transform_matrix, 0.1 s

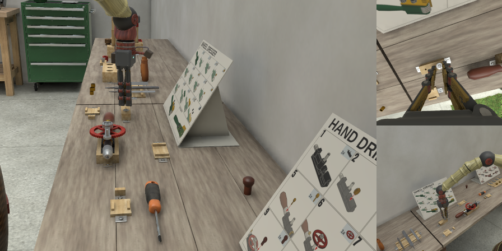R 651 369 852, 0 0 -100, -58 -81 0, 16. Base. Camera 133 -909 1255, 49 80 -34, 86 -51 4
matrix: 0.814 -0.581 -0.002 0.651 -0.581 -0.814 -0.002 0.369 -0.001 0.003 -1.000 0.852; gripper: 0.016
base: 0.000 0.000 0.000

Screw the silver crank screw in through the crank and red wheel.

matrix: 0.813 -0.583 -0.002 0.651 -0.583 -0.813 -0.002 0.369 -0.001 0.003 -1.000 0.849
